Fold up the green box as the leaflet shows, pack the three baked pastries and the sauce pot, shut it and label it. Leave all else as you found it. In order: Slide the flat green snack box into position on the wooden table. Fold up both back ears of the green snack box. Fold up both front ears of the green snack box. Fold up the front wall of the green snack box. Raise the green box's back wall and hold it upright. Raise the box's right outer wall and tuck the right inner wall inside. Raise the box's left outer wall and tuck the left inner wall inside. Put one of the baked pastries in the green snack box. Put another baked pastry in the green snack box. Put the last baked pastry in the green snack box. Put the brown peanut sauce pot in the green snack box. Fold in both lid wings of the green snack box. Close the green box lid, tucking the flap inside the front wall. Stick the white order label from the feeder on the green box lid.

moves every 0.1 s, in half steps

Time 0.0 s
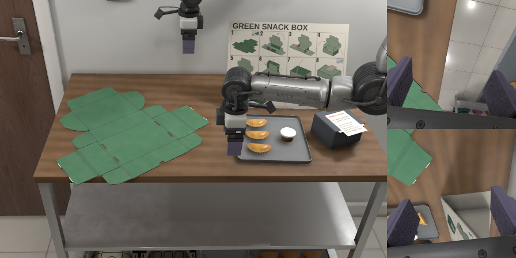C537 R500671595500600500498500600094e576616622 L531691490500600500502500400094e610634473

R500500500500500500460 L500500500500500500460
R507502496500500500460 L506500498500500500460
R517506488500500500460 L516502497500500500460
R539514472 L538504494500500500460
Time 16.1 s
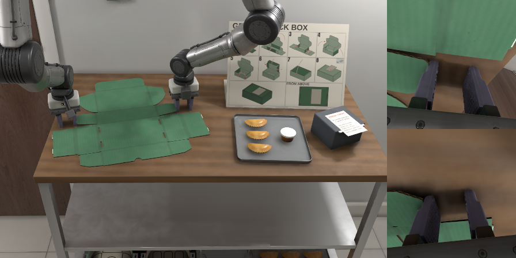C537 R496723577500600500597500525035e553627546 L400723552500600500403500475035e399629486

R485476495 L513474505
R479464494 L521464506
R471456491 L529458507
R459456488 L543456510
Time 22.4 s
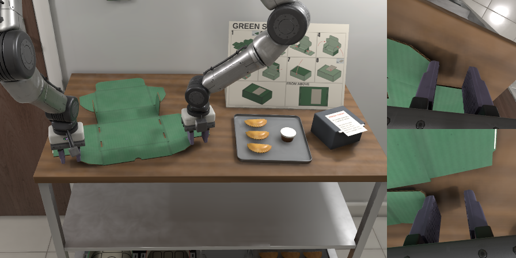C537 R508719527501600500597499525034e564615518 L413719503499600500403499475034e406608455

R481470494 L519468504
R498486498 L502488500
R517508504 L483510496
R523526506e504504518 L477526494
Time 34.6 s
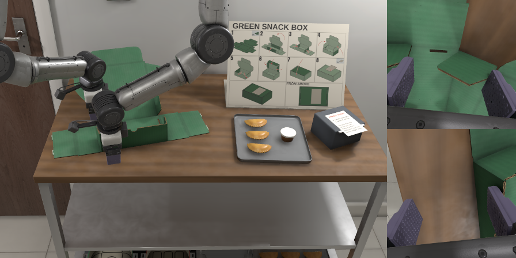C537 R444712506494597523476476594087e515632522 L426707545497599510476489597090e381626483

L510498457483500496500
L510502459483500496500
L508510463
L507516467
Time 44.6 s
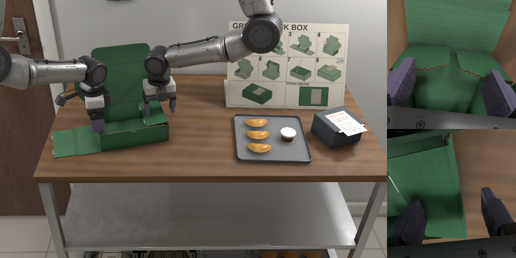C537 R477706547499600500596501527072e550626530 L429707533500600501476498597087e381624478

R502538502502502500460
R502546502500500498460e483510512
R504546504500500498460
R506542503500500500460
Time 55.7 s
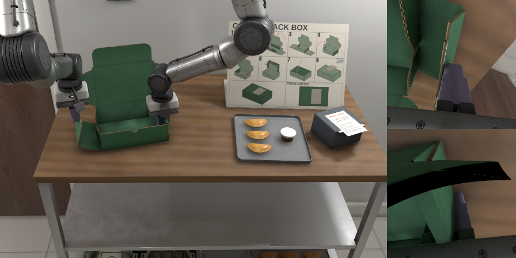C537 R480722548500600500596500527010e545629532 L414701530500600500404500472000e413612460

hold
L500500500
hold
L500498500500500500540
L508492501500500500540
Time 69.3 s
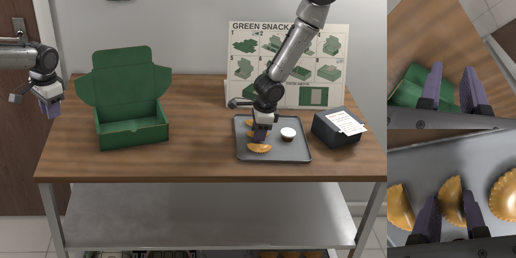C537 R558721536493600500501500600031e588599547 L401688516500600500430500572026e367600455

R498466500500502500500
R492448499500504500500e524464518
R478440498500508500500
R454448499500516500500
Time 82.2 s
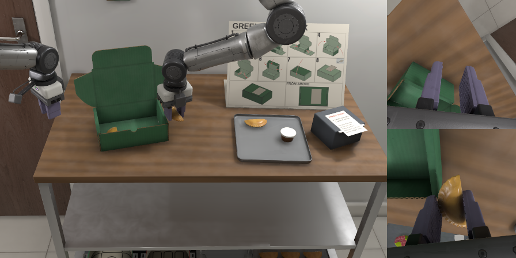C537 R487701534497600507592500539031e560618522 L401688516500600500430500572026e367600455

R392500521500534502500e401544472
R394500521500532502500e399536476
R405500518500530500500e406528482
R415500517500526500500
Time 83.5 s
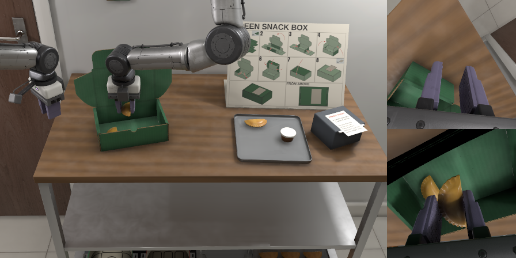C537 R452701541500600507600500502031e526628515 L401688516500600500430500572026e367600455

R500510502
R498524504
R499544506
R498558504
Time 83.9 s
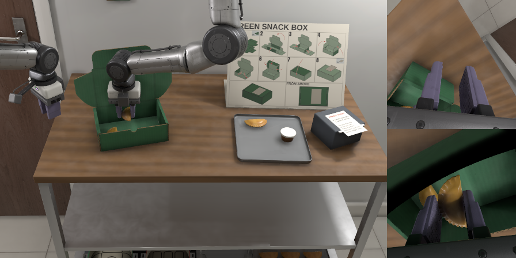C537 R451708542500600507600500502031e524629517 L401688516500600500430500572026e367600455

R498560502
R498552502e482510520
R500542500e486508518
R502534500e489506513
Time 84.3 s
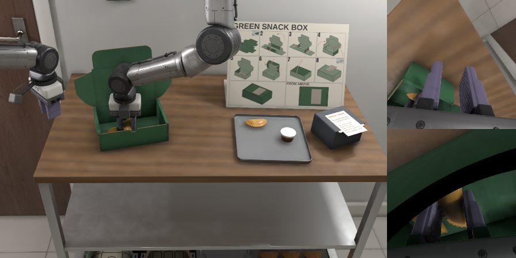C537 R451718542500600507600500502031e520631520 L401688517500600500430500572026e367600455

R500524498
R500516500
hold
hold
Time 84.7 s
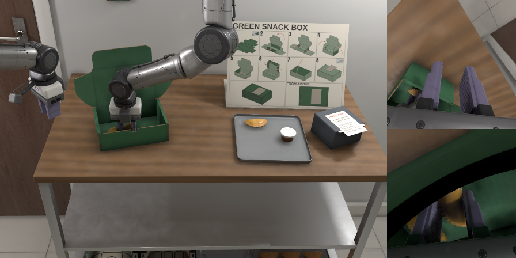C537 R451721542500600507600500502031e518632522 L401688516500600500430500572026e367600455

hold
hold
R500500500500500500510
hold
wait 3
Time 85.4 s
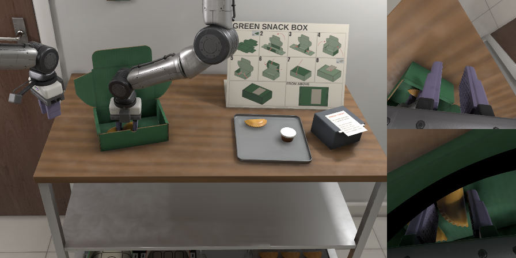C537 R451721542500600507600500502041e519632522 L401688516500600500430500572026e367600455

hold
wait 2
R500486500
R500466500
R500442498
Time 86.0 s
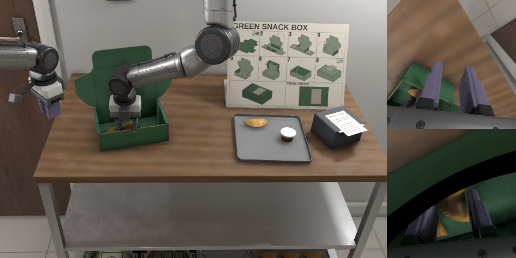C537 R451718542500600507600500502041e520631520 L401688516500600500430500572026e367600455

R502426498
R508428499500498500500
R518440502500494500500e537490492
R539460504500488500500e551492505
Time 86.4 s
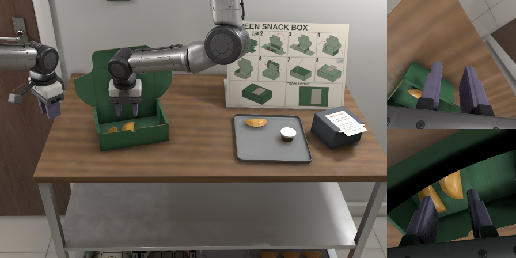C537 R453703542499600507600501504041e527629516 L401688516500600500430500572026e367600455

R563480506500480500500e570490513
R593494506500472500500e595484524
R613498508502464500500e612474535
R626500511502460498500e621464544
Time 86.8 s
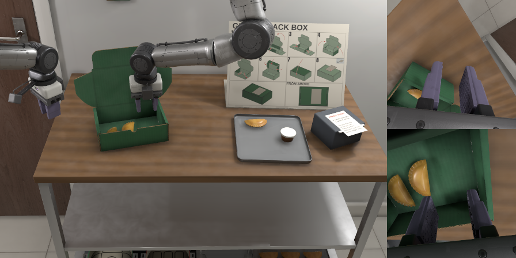C537 R471700544498600507597500524041e546625521 L401688516500600500430500572026e367600455

R626500511500460500500e618456550
R624502511500458500500e612448557
R626504511500454500500
R626506511500450500500
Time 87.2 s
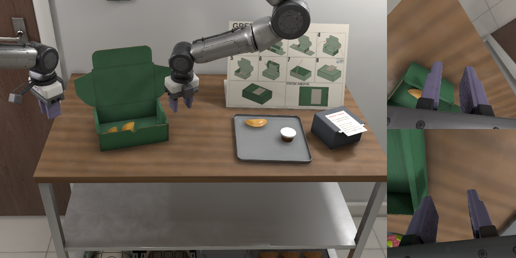C537 R498701546496600506585500553041e570614533 L401688516500600500430500572026e367600455

R624506509500448500500
R626508509500446498500
R626508509500446498500
R626508511500444500500
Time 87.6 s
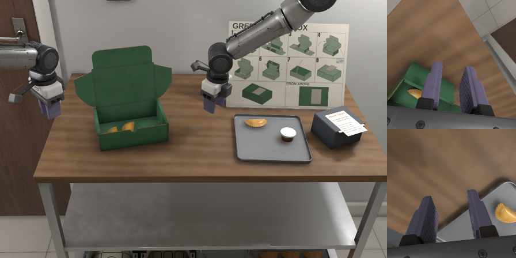C537 R524702548494600504557500582041e586600545 L401688516500600500430500572026e367600455

R626508511500444500500
R622506510500446500500
R619506508500448500500
R607506509500452500500
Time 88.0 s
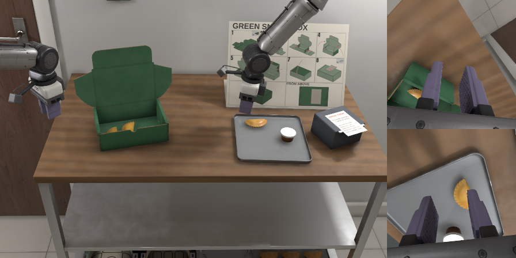C537 R551704550493600502520500598041e595587555 L401688516500600500430500572026e367600455

R593506508500458500500
R575504504500468498500
R557504504500476498500
R539502504500482500500
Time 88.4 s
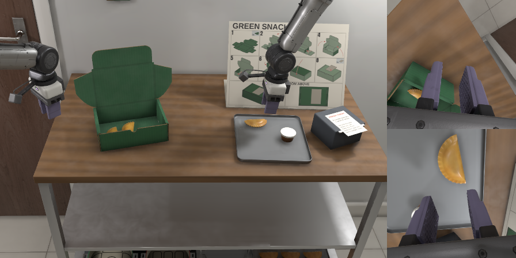C537 R568704551493600500494500600041e597581559 L401688516500600500430500572026e367600455

R522502502500490500500
R512500499500496500500
hold
R500500500
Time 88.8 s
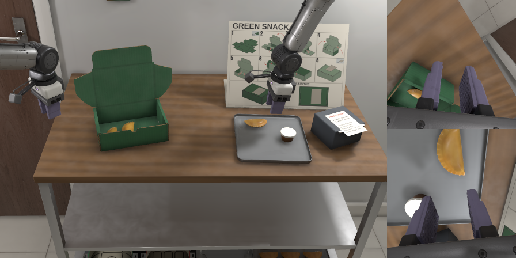C537 R571705552493600500489500599041e598580559 L401688516500600500430500572026e367600455

hold
R498502500500500500511
R490506501
R480514502
R462528502
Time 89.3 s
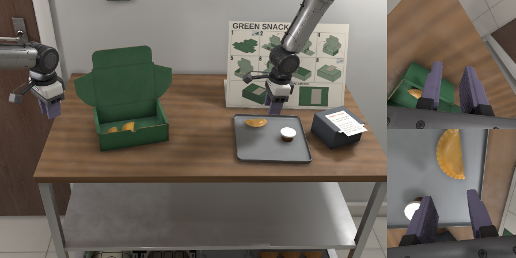C537 R569706552493600500489500599041e597582559 L401688516500600500430500572026e367600455

R450538503
R454542503500502500500
R468542501
R482540500
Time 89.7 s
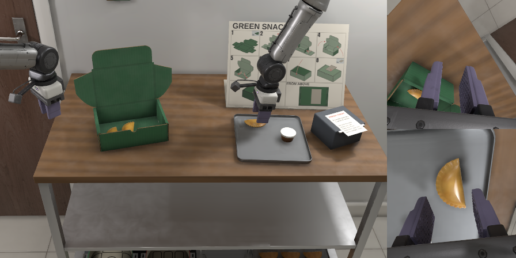C537 R560715552493600500490500600052e592592558 L401688516500600500430500572026e367600455

R490536501
R496528500
R498518500
R500508500
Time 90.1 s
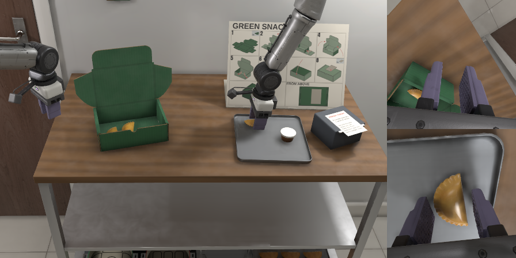C537 R559721552493600500490500600052e588597557 L401688516500600500430500572026e367600455

hold
hold
R500500500500500500477
hold
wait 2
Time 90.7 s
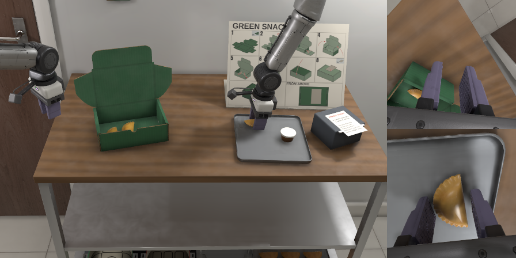C537 R559721552493600500490500600044e588598557 L401688516500600500430500572026e367600455

hold
hold
hold
hold
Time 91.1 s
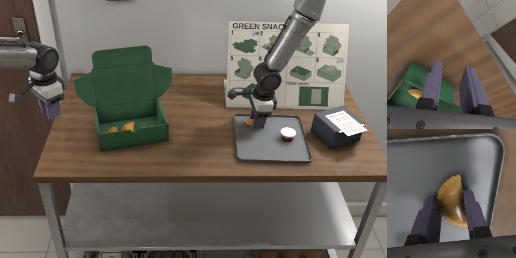C537 R559721552493600500490500600032e588598557 L401688516500600500430500572026e367600455

hold
R500484500e507488511
R498466500
R492448501500504500500
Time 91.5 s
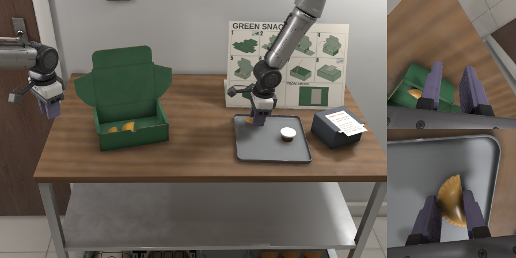C537 R558718553493600500490499600031e589595559 L401688516500600500430500572026e367600455

R480442498500508500500
R455450497500516500500
R431464495500524500500
R405478494500532500500
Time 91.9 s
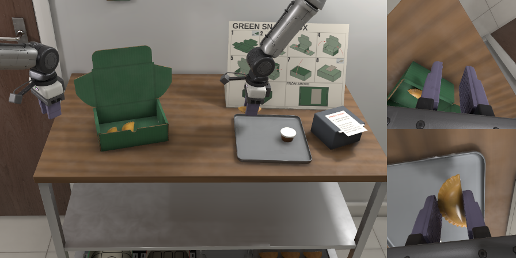C537 R550707552493600501502499600031e593590559 L401688516500600500430500572026e367600455

R389484493500536500500
R383486494500540500500
R383486494500540500500
R383486492500540500500
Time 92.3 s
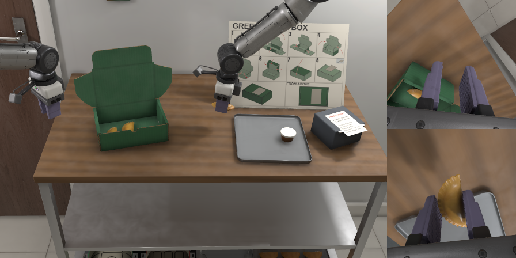C537 R525704550494600502530500595031e586600553 L401688516500600500430500572026e367600455

R381486494500540502500e446562465
R383488492500540502500e440564464
R383488494500538500500e429564459
R382490490500536500500e421562454
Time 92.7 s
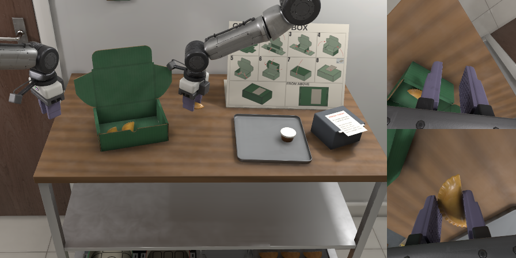C537 R500701549494600504556500583031e573614544 L401688516500600500430500572026e367600455

R384494490500534500500e413558455
R394498491500530500500e413552461
R407500492500526500500
R425502494500520502500
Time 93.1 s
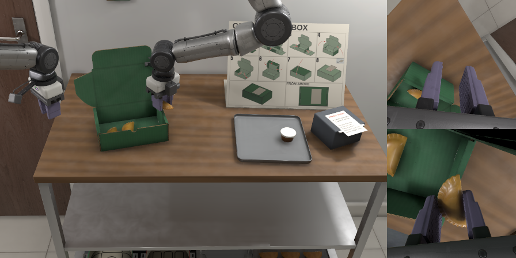C537 R477701547495600505574500568031e555625536 L401688516500600500430500572026e367600455

R441502496500514502500
R462500498500510500500
R476500498500506500500
R490500497
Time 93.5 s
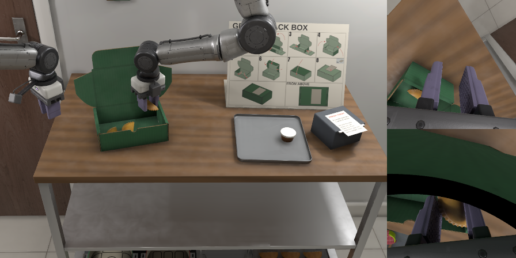C537 R468701546495600505579500561031e547628532 L401688516500600500430500572026e367600455

hold
hold
R500510502
R498524504
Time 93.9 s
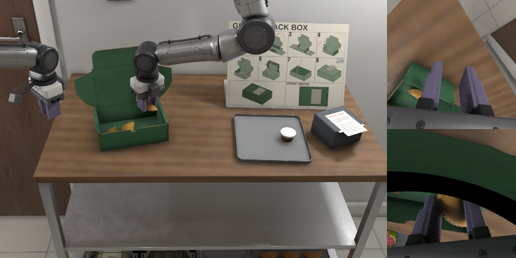C537 R468702546495600506579500561031e546628532 L401688516500600500430500572026e367600455

R499544506
R498558504
R498560502
R500554502
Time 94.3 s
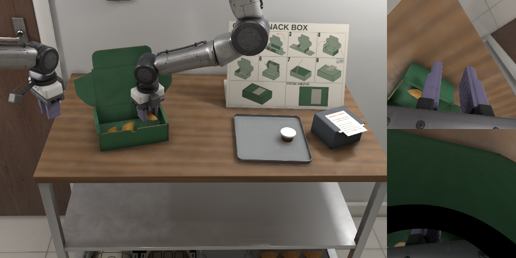C537 R467713547495600506579500561031e542630533 L401688516500600500430500572026e367600455

R500542502e481508510
R502532500e485506510
R500522500e488504505
R500516498e492502503
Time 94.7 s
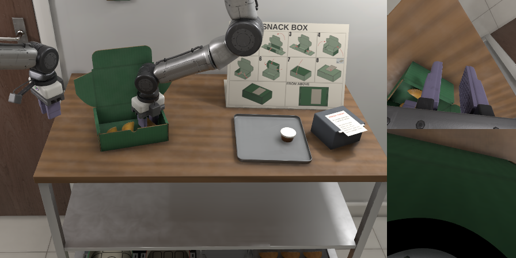C537 R467720547495600506579500561031e538631535 L401688516500600500430500572026e367600455

R500508500
hold
hold
R500500500
hold
hold
hold
R500500500500500500500
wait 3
R500500500500500500510
